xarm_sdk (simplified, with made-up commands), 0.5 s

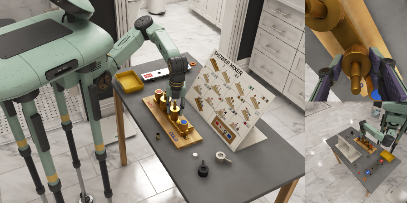R 422 -313 96, 0 0 -100, 63 -77 0, 43. Base. Camera -396 -980 1022, 55 54 -64, 70 -71 0
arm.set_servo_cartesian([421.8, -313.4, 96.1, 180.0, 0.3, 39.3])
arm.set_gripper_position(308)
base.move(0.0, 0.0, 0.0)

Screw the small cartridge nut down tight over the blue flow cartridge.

arm.set_servo_cartesian([421.8, -313.4, 95.1, 179.7, -0.1, -19.8])
arm.set_gripper_position(241)
